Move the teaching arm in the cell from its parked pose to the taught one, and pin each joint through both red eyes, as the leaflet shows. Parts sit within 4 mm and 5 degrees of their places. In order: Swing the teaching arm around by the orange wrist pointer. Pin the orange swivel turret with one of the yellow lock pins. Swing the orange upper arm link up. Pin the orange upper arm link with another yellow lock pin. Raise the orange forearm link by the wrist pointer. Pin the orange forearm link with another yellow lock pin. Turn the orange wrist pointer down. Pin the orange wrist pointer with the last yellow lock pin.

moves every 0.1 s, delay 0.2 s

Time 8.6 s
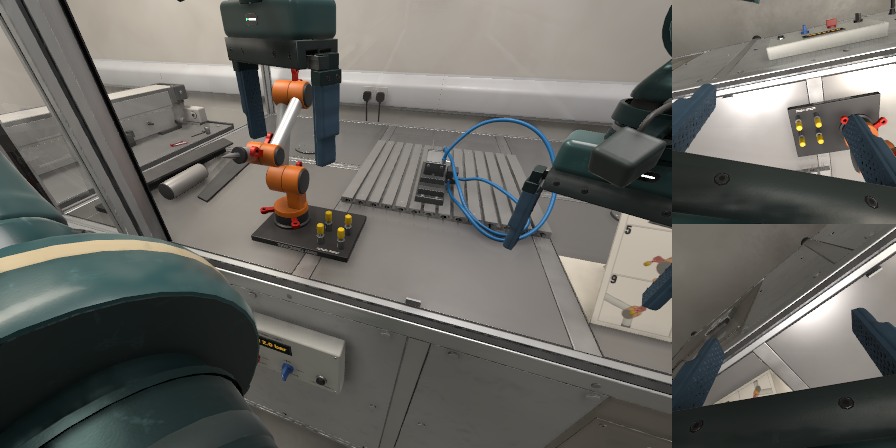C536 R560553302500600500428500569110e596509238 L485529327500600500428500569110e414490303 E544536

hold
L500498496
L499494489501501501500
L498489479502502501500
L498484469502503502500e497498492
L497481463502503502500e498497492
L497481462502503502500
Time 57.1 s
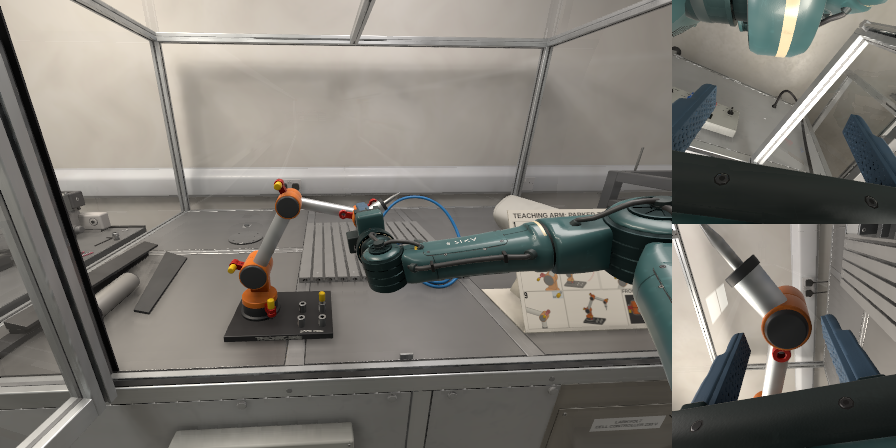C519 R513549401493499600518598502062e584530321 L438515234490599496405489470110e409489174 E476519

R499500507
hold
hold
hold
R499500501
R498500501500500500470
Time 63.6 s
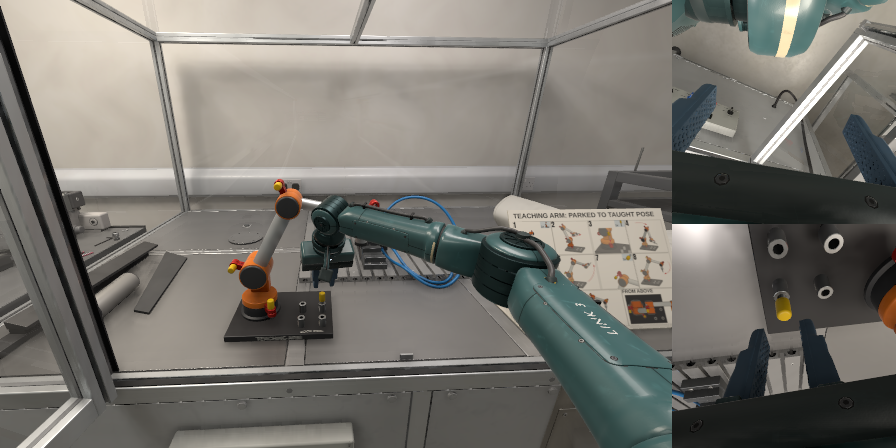C519 R490591399489592538403498478028e555545333 L438515234489599496405489470110e409489174 E476519

R499519507500500500500
R499513505
R499509503
hold
hold
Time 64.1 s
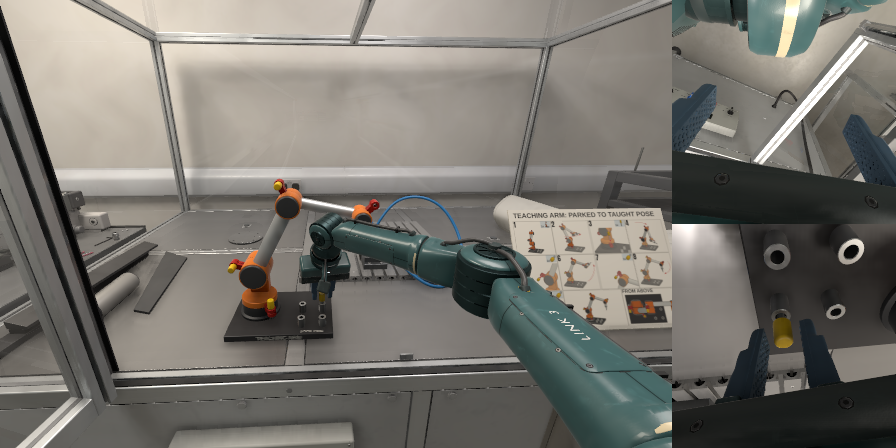C519 R489602403490593535403499477028e549550333 L438515234490599496405489470110e409489174 E476519

R500500500
hold
R500500500500500500472
R500500500
hold
hold
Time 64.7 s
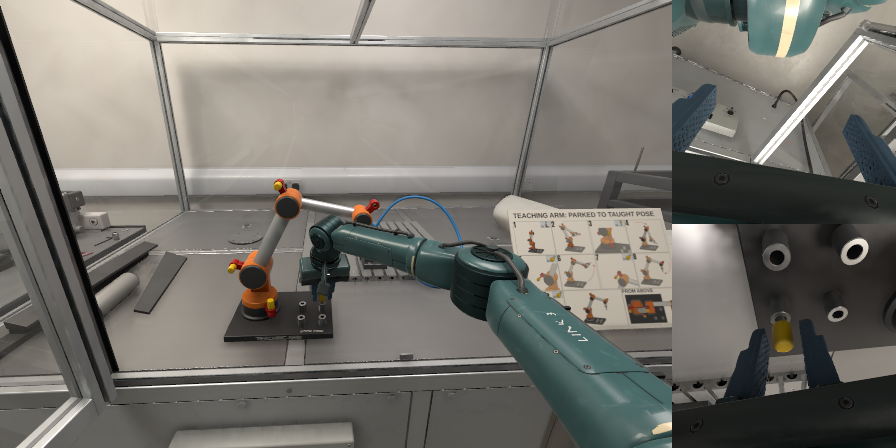C519 R488602403490593536403499477018e549550333 L438515234490599496405489470110e409489174 E476519

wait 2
R500499500
R500496500
R500491500
R500484500
R500480499501500500500
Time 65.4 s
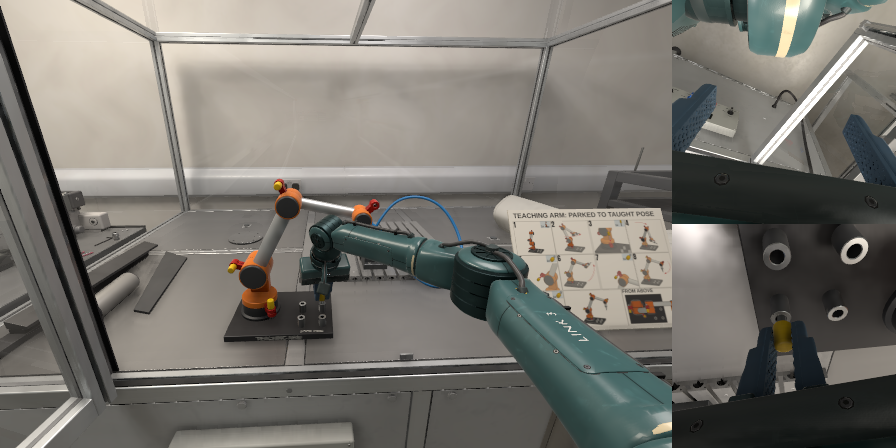C519 R488602403490593536403499477015e549550333 L438515234490599496405489470110e409489174 E476519

R500478493505502502500
R501479485510505504500
R501480480514506506500
R501480478515506507500
R501479477515506507500e528493494
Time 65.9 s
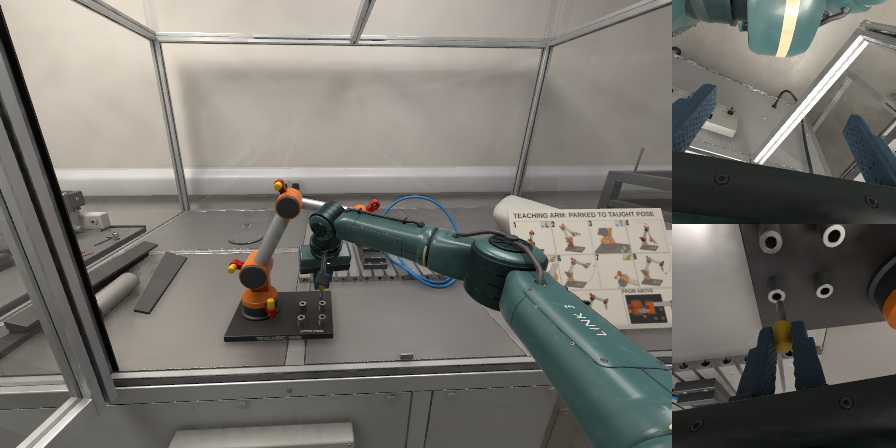C519 R489590399488588546402497481015e559545332 L438515234490599496405489470110e409489174 E476519

R502479479515506507500e523492494
R506480484515506507500
R511479490516507507500
R515478495516507507500
R518478498516506507500
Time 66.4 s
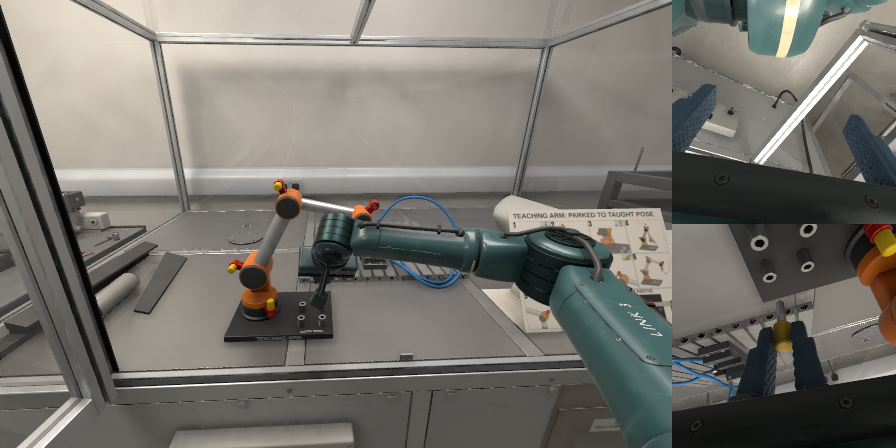C519 R490580389484571568401489489015e570543330 L438515234490599496405489470110e409489174 E476519

R519478499516506507500
R519478499515507507500
R519477499515507507500
R519477499516506507500
R519477499516506507500e513501493
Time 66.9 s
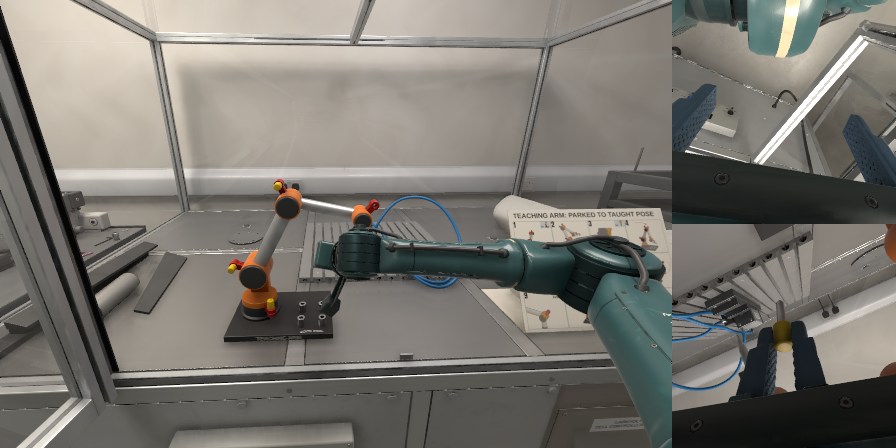C519 R499568387486546588403477496015e581544326 L438515234490599496405489470110e409489174 E476519

R519477498516507508500e510500494
R519477498516507507500
R519477497516507507500
R520477497516506507500
R520478497516506507500
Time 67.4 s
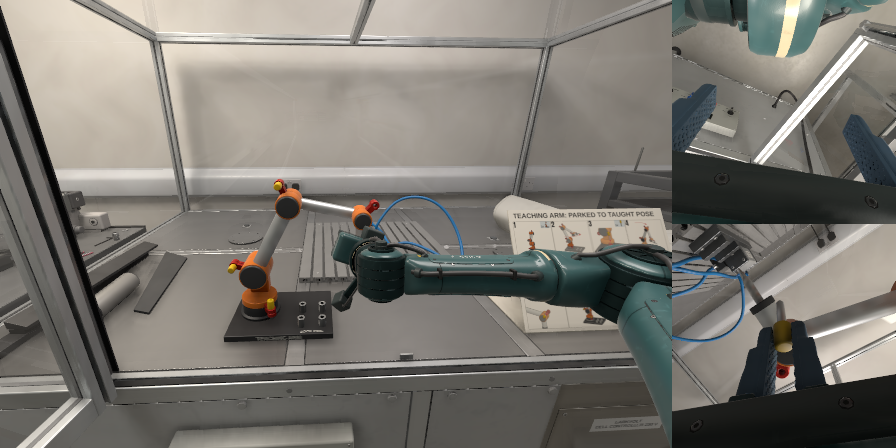C519 R511554386494514599407464500015e589546322 L438515234490599496405489470110e409489174 E476519

R518479499516507507500
R516481503516507507500
R511486511516507507500
R506492517515506507500e487504508
R502496517512505505500
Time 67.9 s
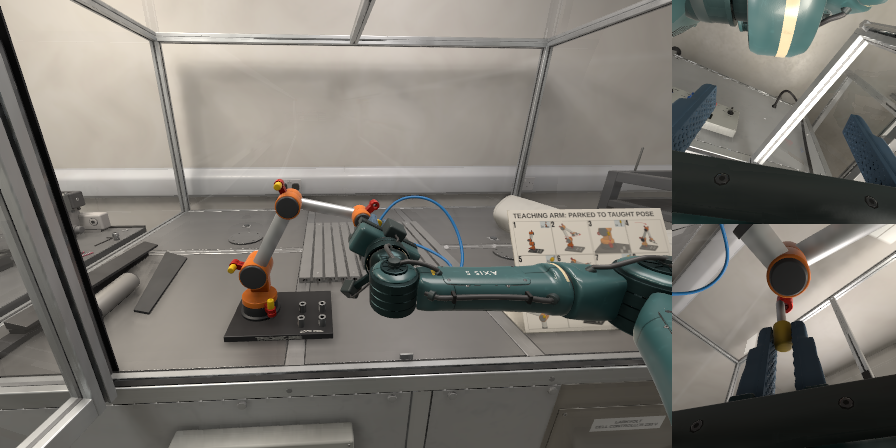C519 R521543386506484599413451498015e590549321 L438515234490599496405489470110e409489174 E476519

R501498512508503503500
R500499506504501502500
hold
R500500500500500500500
hold
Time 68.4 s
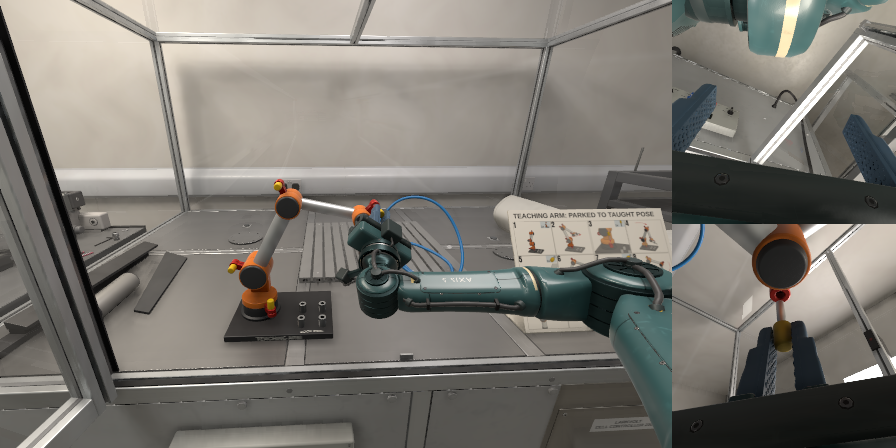C519 R521541392514469594416446495015e586550323 L438515234490599496405489470110e409489174 E476519

hold
R500500502
R500500505
R499500507
R499500509
R499500510
R500500511
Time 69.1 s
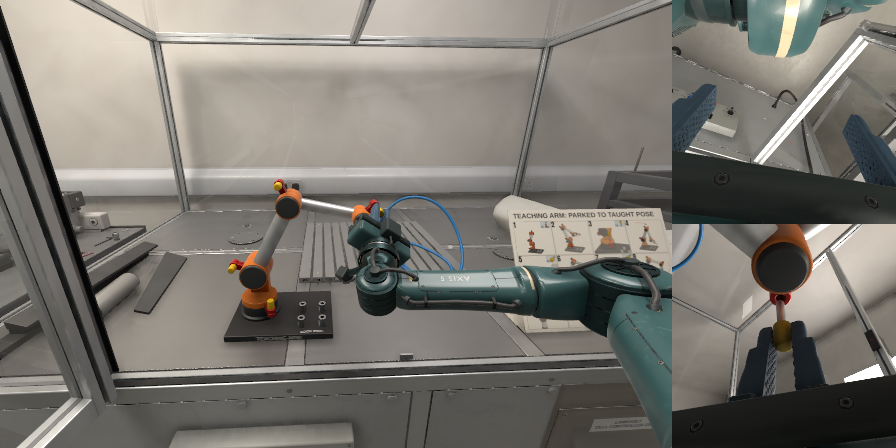C519 R521541395514469594416446495015e585550324 L438515234490599496405489470110e409489174 E476519

R500500513
R499500514
R499500512
R500500509
R500500505
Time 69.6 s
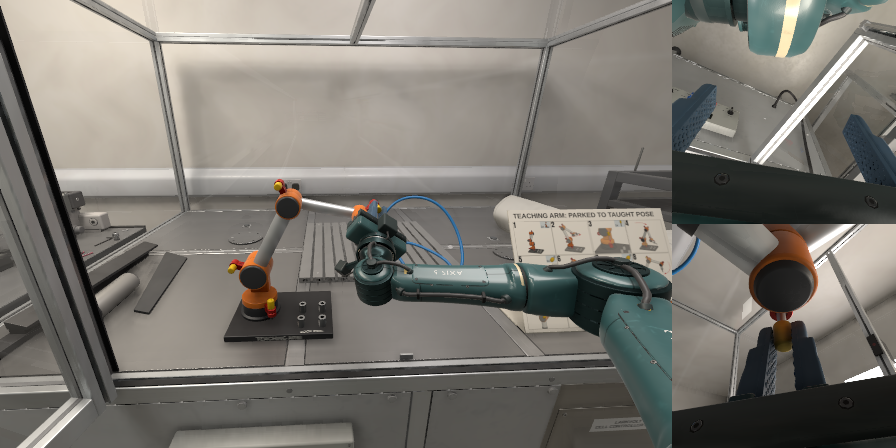C519 R521541401514469594416446495015e583551325 L438515234490599496405489470110e409489174 E476519

R500500503e500497501
Re500497500
hold
hold
R500500500500500500510
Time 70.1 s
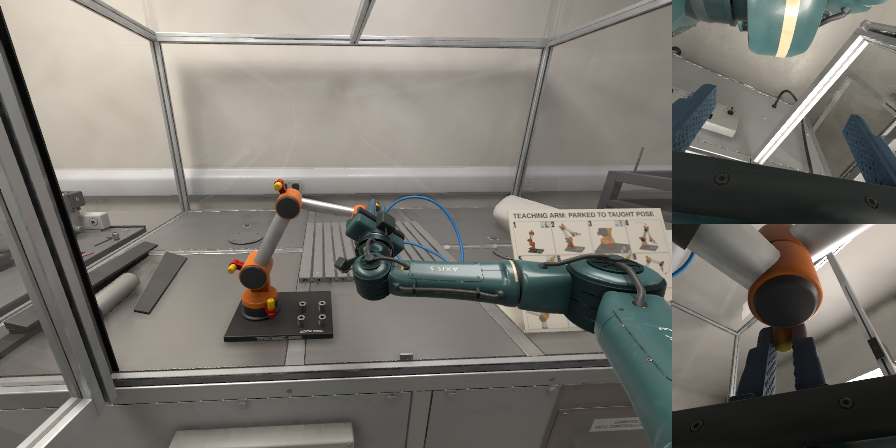C519 R521541404514469594416446495015e583550325 L438515234490599496405489470110e409489174 E476519

hold
hold
hold
R500500497
R501500491
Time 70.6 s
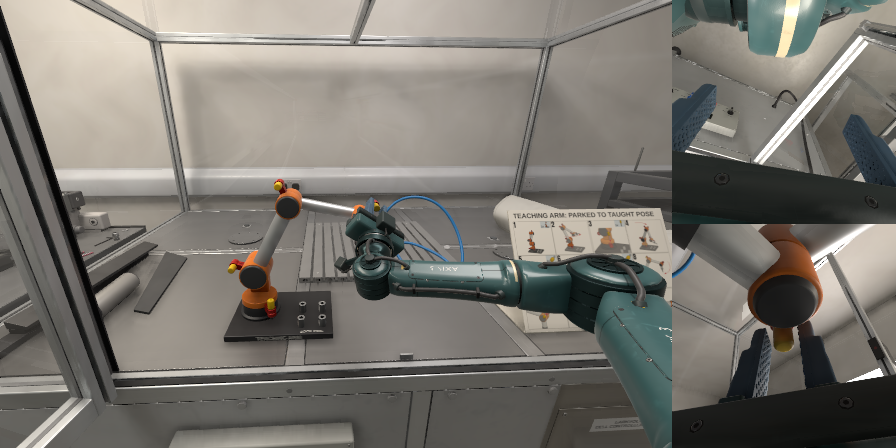C519 R521541404514469594416446495025e583550325 L438515234490599496405489470110e409489174 E476519

R502500481500499500500
R503499470500497500500
R505498462501494500536e523499487
R507497456501491500500e530498481
R507497458500490500500e531499478
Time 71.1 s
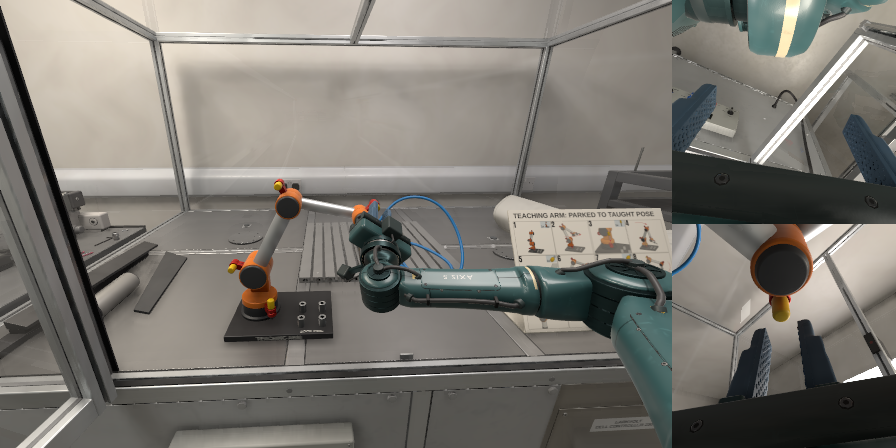C519 R522541393511469595416446492025e587550323 L438515234490599496405489470110e409489174 E476519

R506498467500492500500e525500481
R504498480500495500500e516500487
R501499492e506500495
Re502500499
R499500500501500500500
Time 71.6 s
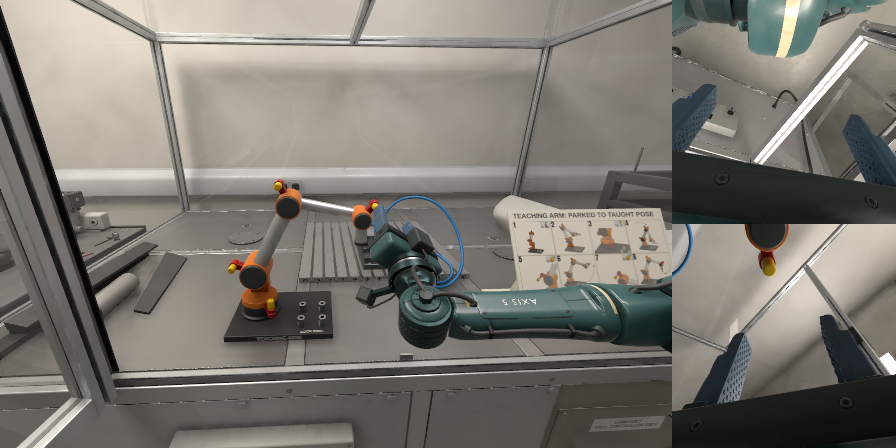C519 R525540376498469595418446481061e600550314 L438515234490599496405489470110e409489174 E476519

R500500500
hold
hold
hold
hold
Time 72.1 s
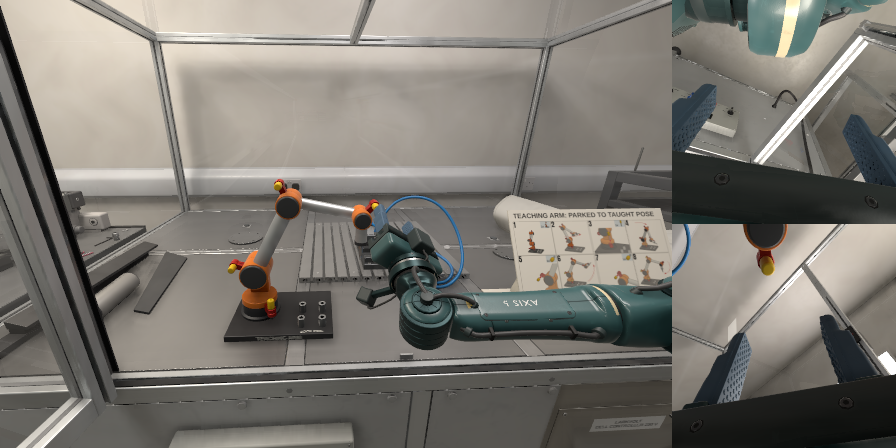C519 R525540376498468595418446480061e600550313 L438515234490599496405489470110e409489174 E476519

hold
hold
hold
hold
hold
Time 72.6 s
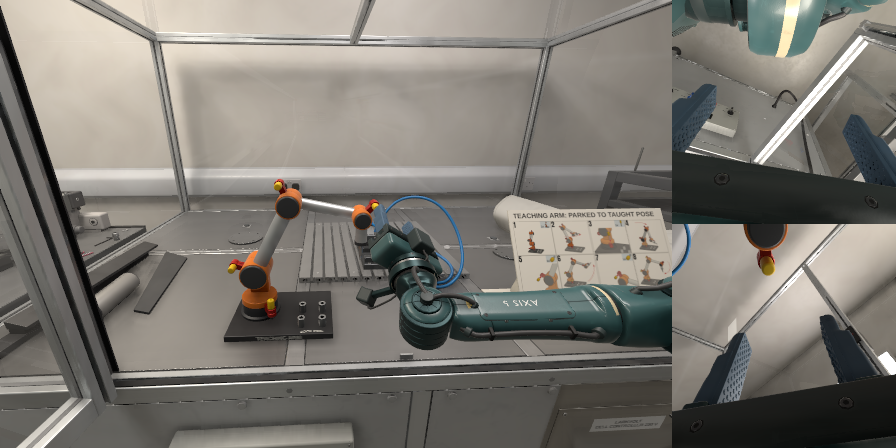C519 R525540376498469595418446480061e600550313 L438515234490599496405489470110e409489174 E476519

done
